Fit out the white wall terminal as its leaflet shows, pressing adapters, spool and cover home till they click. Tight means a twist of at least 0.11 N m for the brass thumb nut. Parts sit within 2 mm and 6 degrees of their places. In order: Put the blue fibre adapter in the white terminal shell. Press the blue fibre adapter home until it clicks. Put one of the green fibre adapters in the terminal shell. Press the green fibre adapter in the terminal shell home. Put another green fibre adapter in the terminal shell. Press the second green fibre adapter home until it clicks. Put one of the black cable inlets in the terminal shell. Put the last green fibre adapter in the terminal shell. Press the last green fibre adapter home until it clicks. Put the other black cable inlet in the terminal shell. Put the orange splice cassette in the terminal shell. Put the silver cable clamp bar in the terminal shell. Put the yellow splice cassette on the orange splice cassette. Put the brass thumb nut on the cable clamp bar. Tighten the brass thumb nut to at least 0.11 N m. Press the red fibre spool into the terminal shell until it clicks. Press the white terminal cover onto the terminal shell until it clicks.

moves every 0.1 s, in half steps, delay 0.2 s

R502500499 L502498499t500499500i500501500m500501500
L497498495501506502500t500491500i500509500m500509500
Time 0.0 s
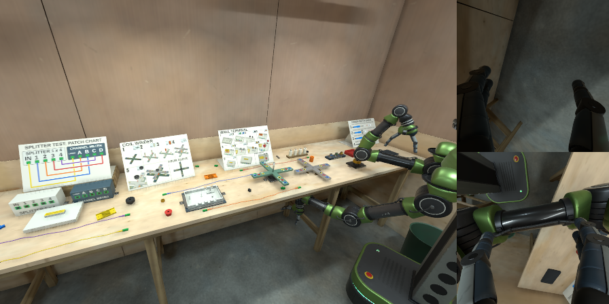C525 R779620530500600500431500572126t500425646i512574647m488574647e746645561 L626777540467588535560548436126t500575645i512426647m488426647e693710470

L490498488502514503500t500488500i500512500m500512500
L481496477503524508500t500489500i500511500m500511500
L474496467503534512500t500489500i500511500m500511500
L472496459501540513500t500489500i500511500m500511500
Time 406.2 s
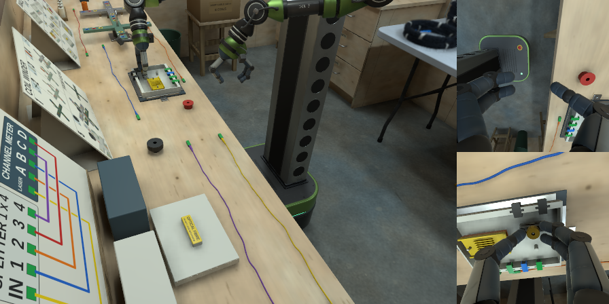C540 R426659557499600500449499586022t500480645i512519646m488519646e490575607 L507646515500600500404500471052t500535632i512466633m488466633e607567513

R504496502502364496500
R504498502502364496500
R503498503503364497500
R503498503503364499500
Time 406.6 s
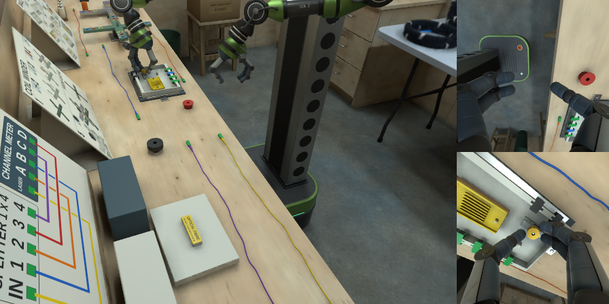C540 R426658557498600499406499535022t500480645i512519646m488520646e481571601 L507646515500600500404500471052t500535632i512466633m488466633e607567513

R503496503503364499500
R503496503503364499500
R503496503503364499500
R501498503503364499500
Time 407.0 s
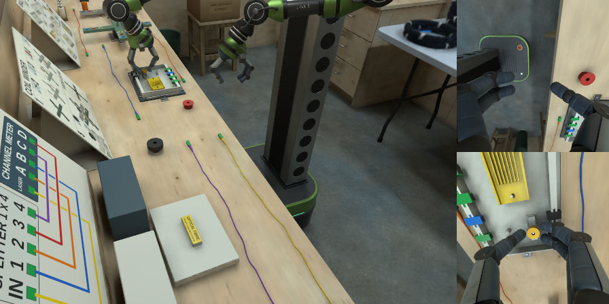C540 R426659557499600499413499451022t500480645i512519646m488520646e477567592 L507646515500600500404500471052t500535632i512466633m488466633e607566513

R501498503502364501500
R502498501502364501500
R503500503502364501500
R501498503502364501500
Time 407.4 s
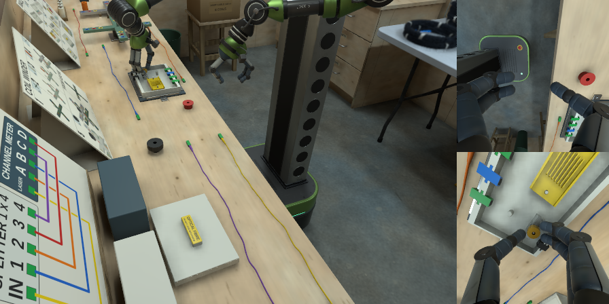C540 R426658557500600499463499407022t500480645i512519646m488520646e481569591 L507646515500600500404500471052t500535632i512466633m488466633e607566513

R501498503502364501500
R501498503502364501500
R501500503499364502500
R499500502499364502500
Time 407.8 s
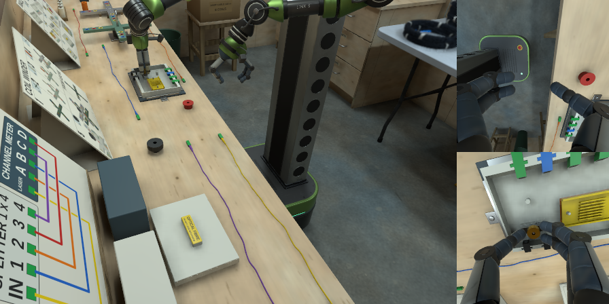C540 R426658557501600500539499408022t500480645i512519646m488520646e492574597 L507646515500600500404500471052t500535632i512466633m488466633e607566513

R500500500499364502500
R500498500499376502500
R500498500498416504500
hold
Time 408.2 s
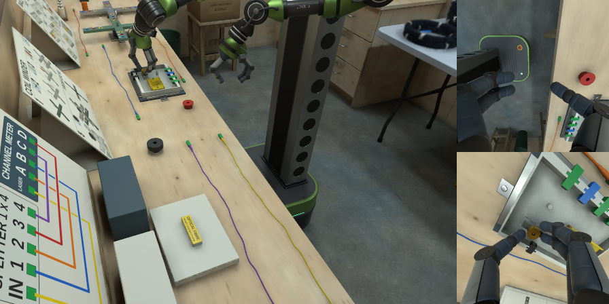C540 R426659557501600501596499471022t500480645i512519646m488520646e504579608 L507646515500600500404500471052t500535632i512466633m488466633e607567513

hold
R500498500497496501500
hold
hold
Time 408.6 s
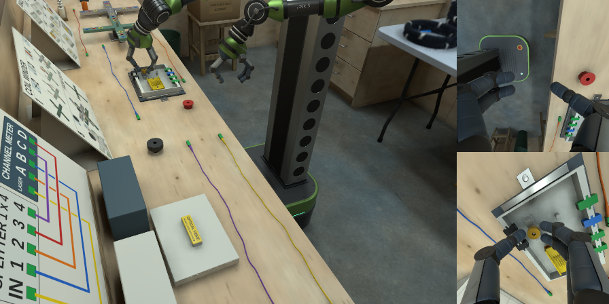C540 R425658557500600501600500497022t500480645i512519646m488520646e506579610 L507646515500600500404500471052t500535632i512466633m488466633e607567513

Rt500501500i500499500m500499500
Rt500504500i500496500m500496500
R501500503
R501500503501506498500t500504500i500496500m500496500
R503502503501542498500t500504500i500496500m500496500
